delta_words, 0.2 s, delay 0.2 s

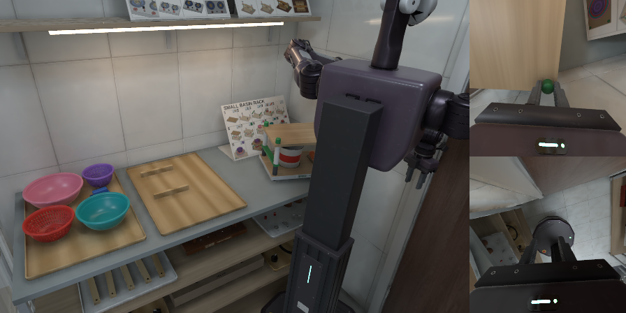R 717 660 1034, 1 100 0, 33 0 -94, 42. L 500 606 1541, 1 100 0, -15 0 99, 23. Base. Camera 823, 1 48 88, 100 -2 0

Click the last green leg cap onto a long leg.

R right 0 L left 1 up 1 tipaway 0 open 19 B500500500
